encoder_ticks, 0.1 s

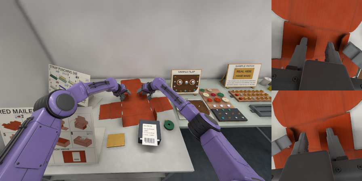R joints 68 14 119 44 -81 -63 35, 740 -65 45, 40 53 -75, 12 -84 -53, 40. L joints 104 3 29 50 7 -34 22, 726 48 44, 40 -45 -80, 11 -84 53, 40. Torso joints 718. Base. Head -2 42. Camera 134 -3 620, 74 -3 -67, -4 -100 0
2823,2206,3400,2548,1121,1327,2442,40,3227,2077,2374,2618,2125,1660,2295,40,718,0,0,2048,2025,2529

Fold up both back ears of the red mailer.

2857,2231,3365,2585,1098,1286,2495,40,3283,2051,2315,2639,2112,1621,2357,40,718,0,0,2048,2025,2529
